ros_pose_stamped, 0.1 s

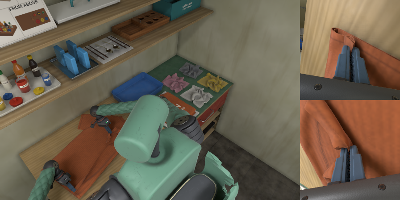R 738 -217 34, -51 -11 -85, 83 17 -52, 3. L 544 233 29, -65 -15 -75, 73 15 -66, 4. Base. Camera -222 316 1440, 49 -51 -71, -71 -70 0
right_pose: {position: {x: 0.7376, y: -0.2169, z: 0.0337}, orientation: {x: -0.607, y: -0.747, z: 0.212, w: 0.172}}
right_gripper: {position: 0.0033}
left_pose: {position: {x: 0.5436, y: 0.2326, z: 0.0293}, orientation: {x: -0.589, y: -0.726, z: 0.279, w: 0.220}}
left_gripper: {position: 0.0040}
base: {forward: 0.0000, left: 0.0000, turn_left: 0.000}

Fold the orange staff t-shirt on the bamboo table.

right_pose: {position: {x: 0.7405, y: -0.2168, z: 0.0298}, orientation: {x: -0.605, y: -0.746, z: 0.215, w: 0.175}}
right_gripper: {position: 0.0014}
left_pose: {position: {x: 0.5439, y: 0.2329, z: 0.0278}, orientation: {x: -0.588, y: -0.725, z: 0.282, w: 0.222}}
left_gripper: {position: 0.0010}
